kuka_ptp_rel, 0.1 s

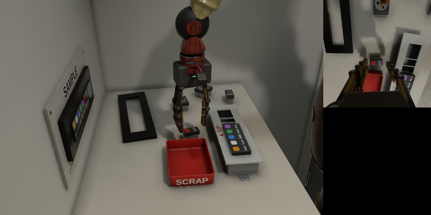R joints -24 23 35 93 1 29 78, 528 225 65, 1 1 -100, -81 -58 -1, 60. Torso joints 263. Camera 301 942 544, 35 -79 -50, -92 -38 -5

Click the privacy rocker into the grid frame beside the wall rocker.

PTP_REL {A1 0.02, A2 0.43, A3 0.09, A4 -0.28, A5 0.00, A6 -0.23, A7 -0.03}
